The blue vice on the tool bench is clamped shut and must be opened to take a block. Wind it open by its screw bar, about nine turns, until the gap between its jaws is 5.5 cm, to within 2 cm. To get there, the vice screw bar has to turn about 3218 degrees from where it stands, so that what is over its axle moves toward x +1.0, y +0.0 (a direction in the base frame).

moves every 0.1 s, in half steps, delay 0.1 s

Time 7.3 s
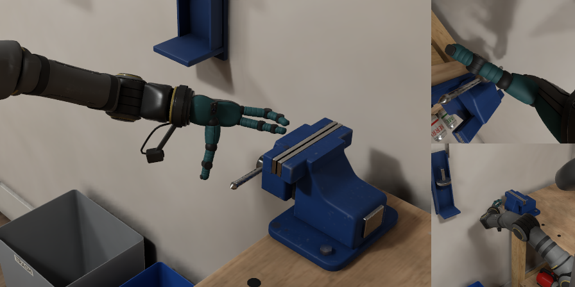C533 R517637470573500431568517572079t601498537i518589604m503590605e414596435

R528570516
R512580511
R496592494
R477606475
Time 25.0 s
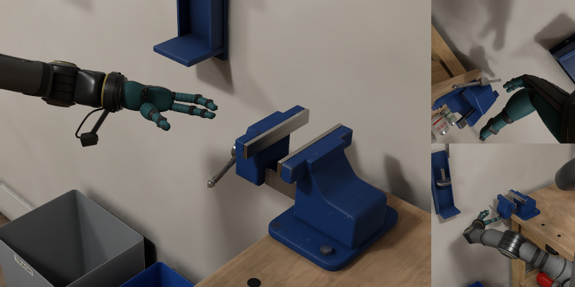C533 R488637483573500431567517572081t513489603i518589604m503589606e388596445

hold
hold
hold
hold
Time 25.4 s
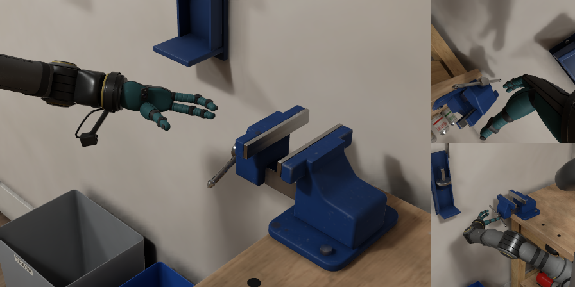C533 R488638483573500431568517572081t513490603i518589604m503589606e388596445

hold
hold
hold
hold
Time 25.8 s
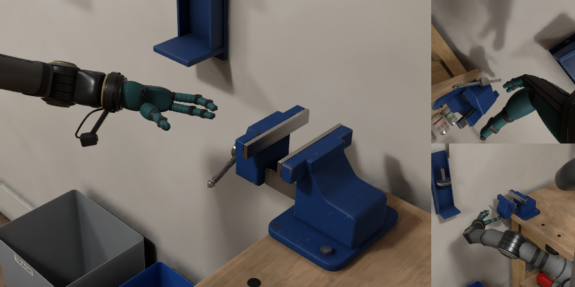C533 R488638483573500431568517572081t513490603i518589604m503589606e388596445

done
